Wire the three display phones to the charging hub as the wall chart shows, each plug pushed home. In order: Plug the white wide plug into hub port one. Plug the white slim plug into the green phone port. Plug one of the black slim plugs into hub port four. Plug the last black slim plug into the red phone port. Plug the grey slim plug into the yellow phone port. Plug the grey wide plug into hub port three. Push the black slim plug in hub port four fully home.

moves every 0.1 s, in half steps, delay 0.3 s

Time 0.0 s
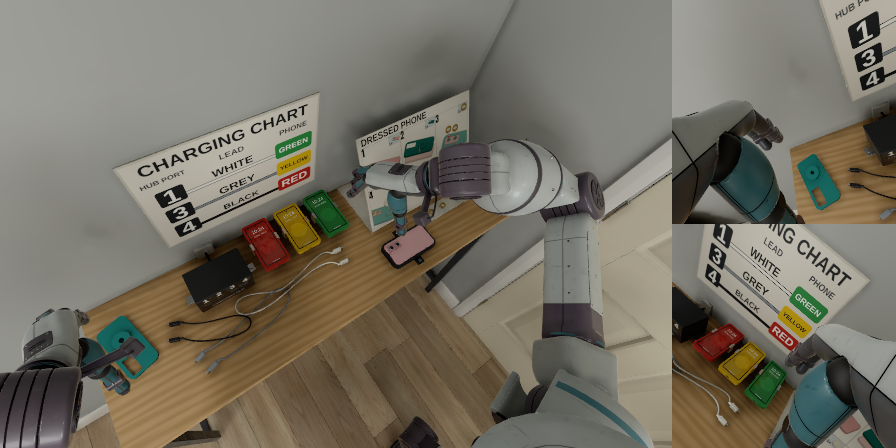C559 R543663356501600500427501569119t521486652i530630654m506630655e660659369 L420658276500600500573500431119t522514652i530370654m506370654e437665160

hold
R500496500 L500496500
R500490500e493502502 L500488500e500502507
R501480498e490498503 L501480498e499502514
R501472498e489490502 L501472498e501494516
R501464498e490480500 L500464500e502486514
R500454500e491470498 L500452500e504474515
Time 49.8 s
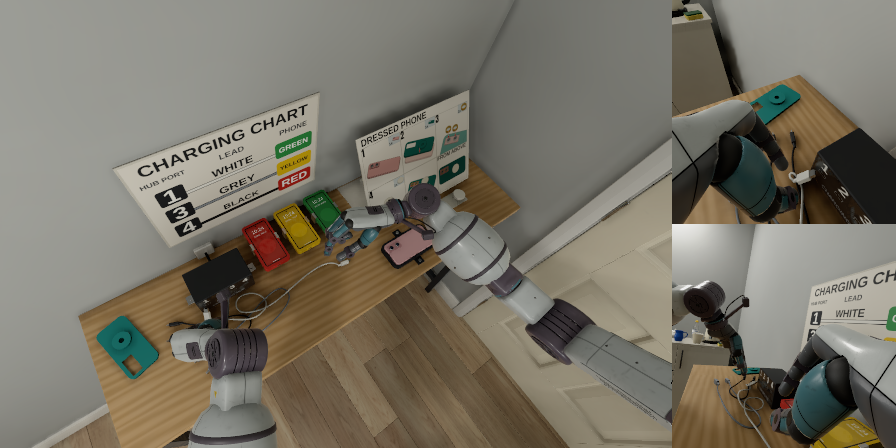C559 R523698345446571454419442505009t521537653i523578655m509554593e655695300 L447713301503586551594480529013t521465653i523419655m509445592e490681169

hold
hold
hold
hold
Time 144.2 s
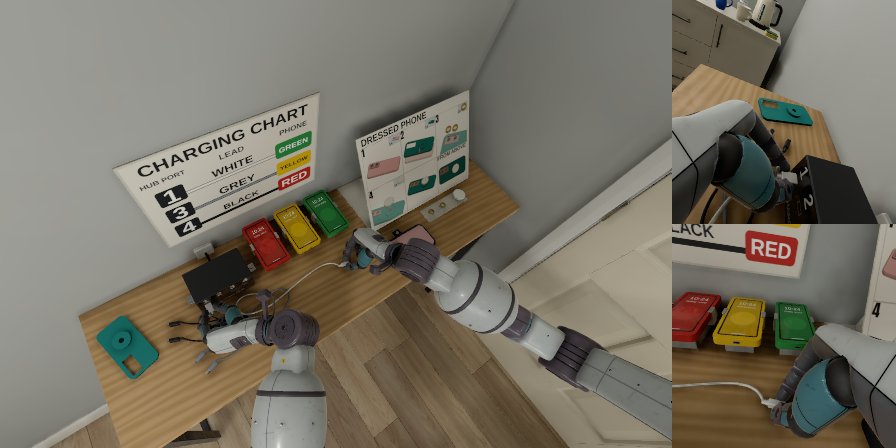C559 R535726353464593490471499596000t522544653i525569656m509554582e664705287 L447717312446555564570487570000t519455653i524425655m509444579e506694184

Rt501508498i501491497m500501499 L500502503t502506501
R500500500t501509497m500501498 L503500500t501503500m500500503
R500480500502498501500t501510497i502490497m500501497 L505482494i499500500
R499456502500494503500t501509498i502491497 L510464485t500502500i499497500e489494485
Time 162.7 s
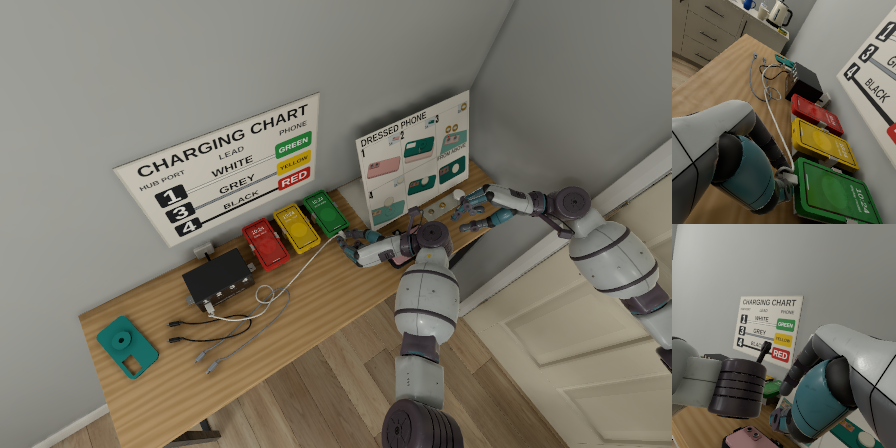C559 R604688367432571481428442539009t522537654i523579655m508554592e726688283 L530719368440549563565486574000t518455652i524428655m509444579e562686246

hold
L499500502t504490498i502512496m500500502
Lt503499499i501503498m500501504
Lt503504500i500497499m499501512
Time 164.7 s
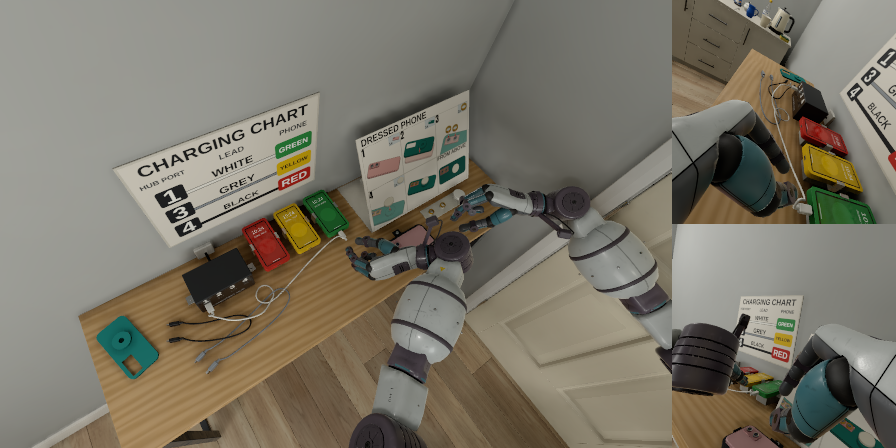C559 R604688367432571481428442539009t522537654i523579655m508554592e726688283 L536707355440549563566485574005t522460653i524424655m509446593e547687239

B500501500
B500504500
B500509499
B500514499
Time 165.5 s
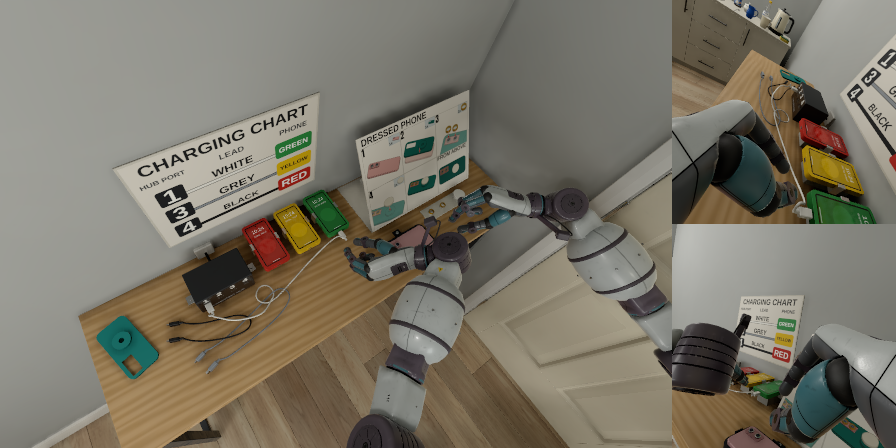C559 R602688366432571481429442539009t522537654i523579655m508554592e724688281 L534707354440549563566486574005t522460653i524424655m509446593e544687238

B501533497
B500536497
B500537497
B500538497
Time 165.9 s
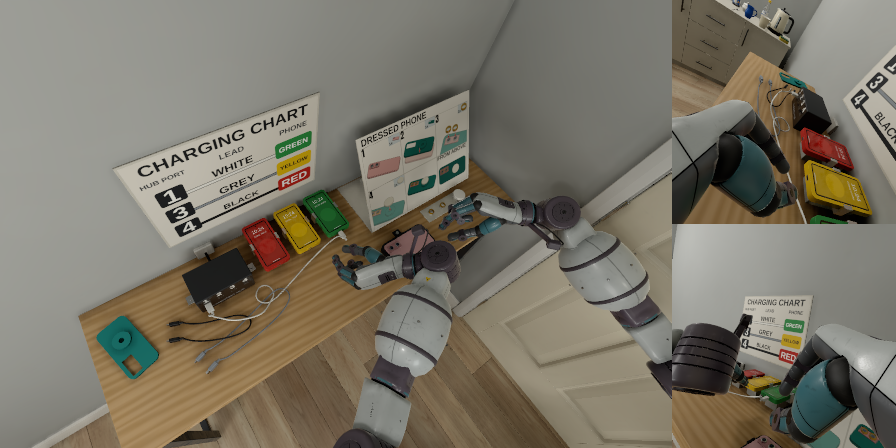C559 R595688360432571481429442540009t522537654i523579655m508554592e715688274 L527707349440549563566486574005t522460653i524424655m509446593e536687232

B500538497
B500538497
B501537497
B501536497
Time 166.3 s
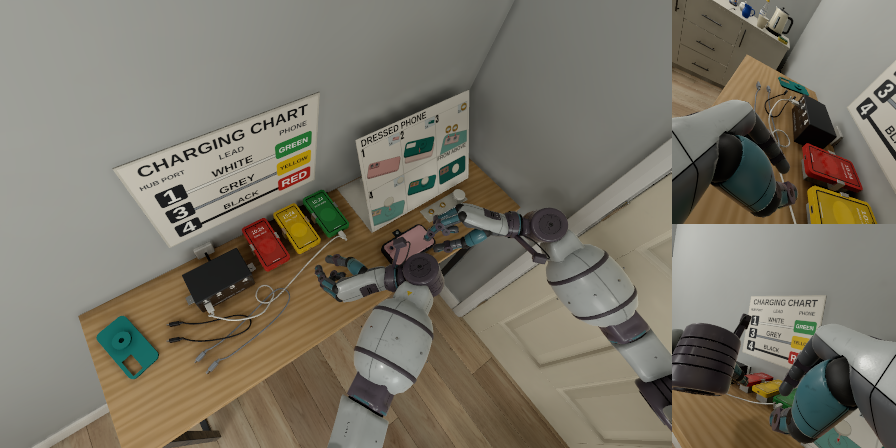C559 R584688352432571482429442540009t522537654i523579655m508554592e703688264 L516707341441549564567486573005t522460653i524424655m509446593e523687224

B500534497
B500531498
B500527498
B500523498
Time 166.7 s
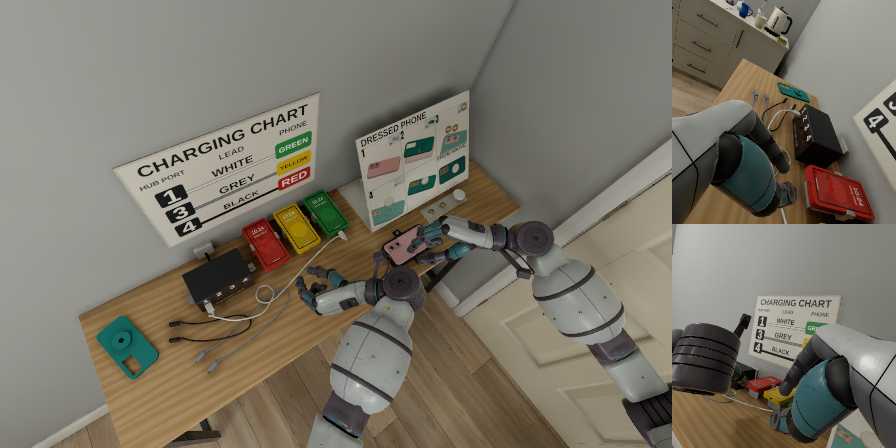C559 R573688343432571483429442541009t522537654i523579655m508554592e691688254 L504707332441549564567486573005t522460653i524424655m509446593e511687215

B500519498
B500515499
B500510499
B500505500
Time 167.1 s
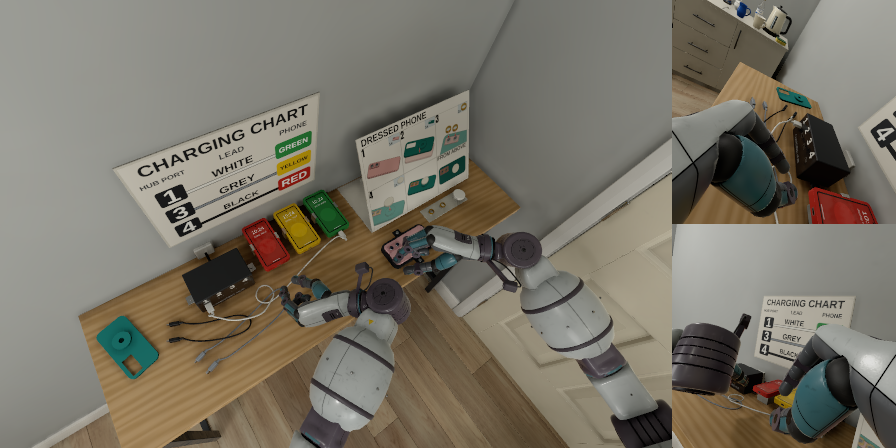C559 R563688335432571483430442541009t522537654i523579655m508554592e682688246 L494707325442549565568485572005t522460653i524424655m509446593e501687209

hold
hold
hold
hold
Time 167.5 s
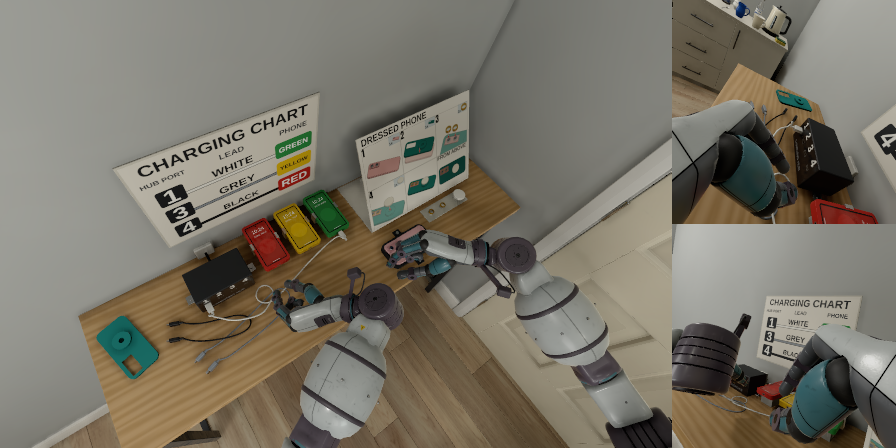C559 R559688332432571483430442541009t522537654i523579655m508554592e678688243 L491707323442549565568485572005t522460653i524424655m509446593e498687207

hold
L482474481498502499500
L468450463495506496500t500501500i500498500e465520463
L456450459491512495500t500503500i500497500e468530450
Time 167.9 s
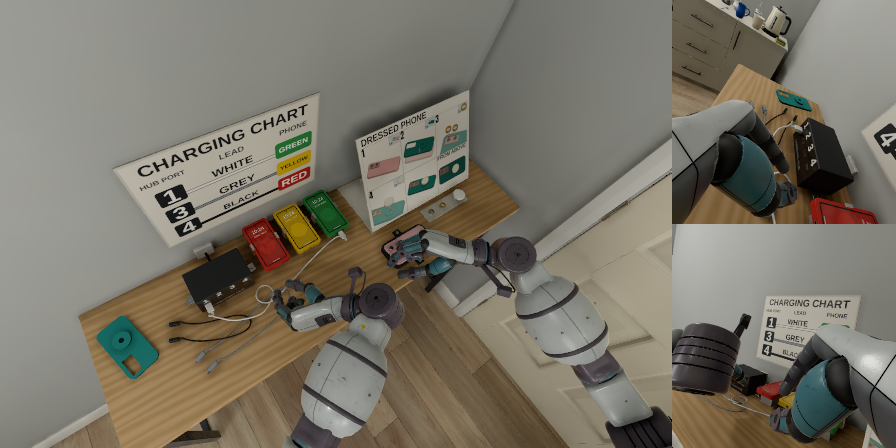C559 R560688333432571483430442541009t522537654i523579655m508554592e678688244 L491707323442549565568486572005t522460653i524424655m509446593e498687207

R497500498498500499500t500498500i500502501 L455470463486518495500e475532448
R485500496488506496500 L455484470485522493500e472530445
R472500494476512495500i500502500 L456496476483526492500e470526447
R465498490469516494500t500499500 L456504479480530493500e459518448
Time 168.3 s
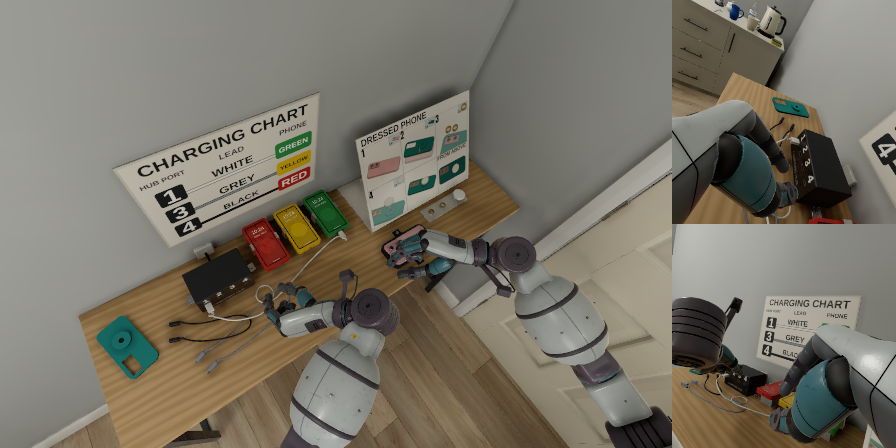C559 R560688332432571483430442541009t522537654i523579655m508554592e678688244 L486699317446553566571486569006t521461653i524423655m509446593e492691201

R462496491469518494500 L454504477480532493500e444506452
R462498491469518494500 L454504477482532494500e437498451
R461500488469520494500 L456506479482532494500e437494451
R463500489469520494500 L456506479484532495500e437492451
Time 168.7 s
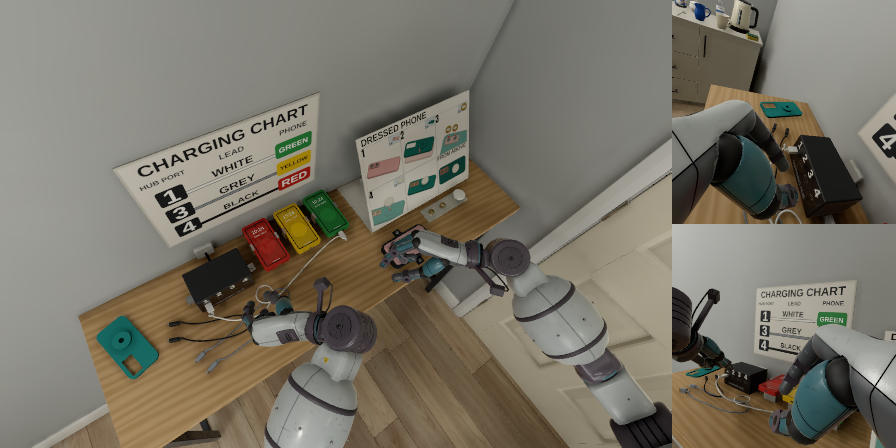C559 R555688331433570477431452554012t522535654i524581655m508554592e680685246 L477698312462564567582490556009t521463653i524421655m509446593e485696190

R463498489471520495500 L455504480484534495500e437488451
R463498489471522495500 L455504480484534495500e438486450
R463498489471522495500 L456502481486534495500e439482451
R464500488471522495500 L457506480488536496500
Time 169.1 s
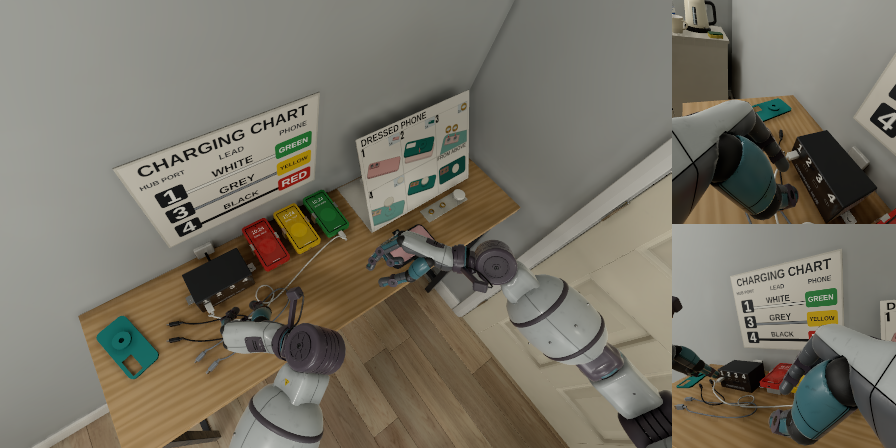C559 R548688329433568472437467571012t522535653i523581655m508554593e682680251 L470700308479573564592492539009t521463653i524421655m509446593e472695180

R463500486471524495500 L457506480487536497500
R463500486472526496500 L456504479487536497500
R463500486472524496500 L456504481488536499500
R464502488472524496500 L456506481491536498500e443468449
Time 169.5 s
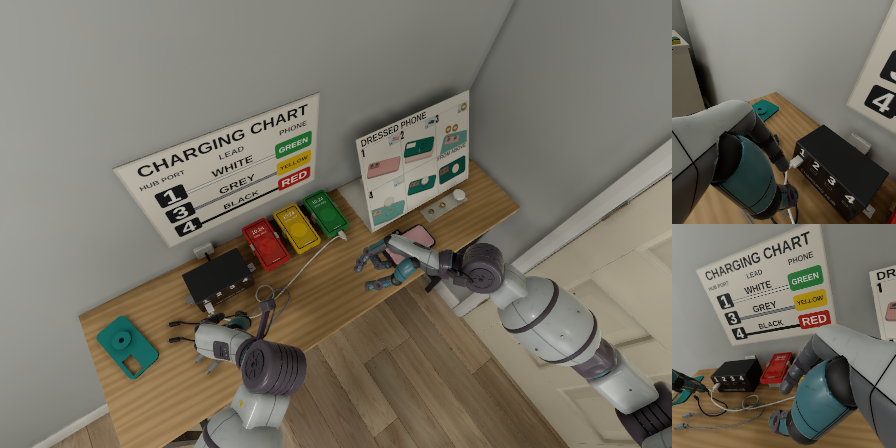C559 R540688326430564467448487584012t522535653i523581655m508554593e680679254 L461701304496581559598493516009t521463653i524421655m509446593e459691170

R464500488474526498500 L456506481491536498500
R463500486474528498500 L456506479493536500500
R463500486474528498500 L456506479493538500500
R463500486476528499500 L457506480494538501500
